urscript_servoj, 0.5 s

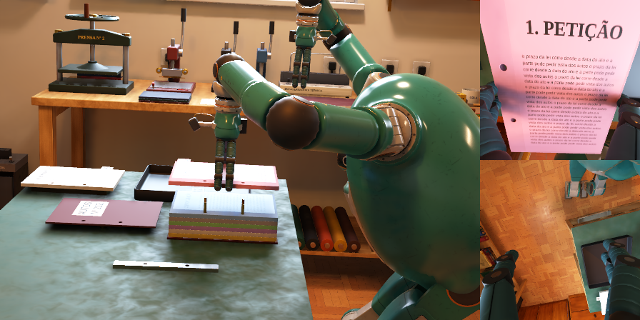R joints 137 89 -54 125 137 -112 -10, 309 -226 280, 0 0 -100, 0 100 0, 126, tips 0 -75 146, 12 74 147, -12 74 147. L joints 96 94 -46 126 108 -98 163, 402 283 121, 1 0 -100, 22 -98 0, 126, tips 0 89 136, 12 -90 136, -12 -90 136. Torso joints 366. Base. Camera 69 1699 538, 20 -95 -25, -97 -22 5
servoj([2.3834, 1.5498, -0.9486, 2.1805, 2.3824, -1.9516, -0.1734]) # right
rq_move(0) # right
set_thumb([0.000, -0.075, 0.146]) # right
set_index([0.012, 0.074, 0.147]) # right
set_middle([-0.012, 0.074, 0.147]) # right
servoj([1.6723, 1.6387, -0.8054, 2.2068, 1.8804, -1.7098, 2.8370]) # left
rq_move(0) # left
set_thumb([0.000, 0.089, 0.136]) # left
set_index([0.012, -0.090, 0.136]) # left
set_middle([-0.012, -0.090, 0.136]) # left
set_torso([0.366])
set_base([0.000, 0.000, 0.0000])

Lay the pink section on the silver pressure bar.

servoj([1.5385, 1.8677, -0.8038, 1.9792, 1.8936, -1.6563, 2.3929]) # left
set_thumb([0.000, 0.059, 0.147]) # left
set_index([0.012, -0.065, 0.146]) # left
set_middle([-0.012, -0.066, 0.146]) # left
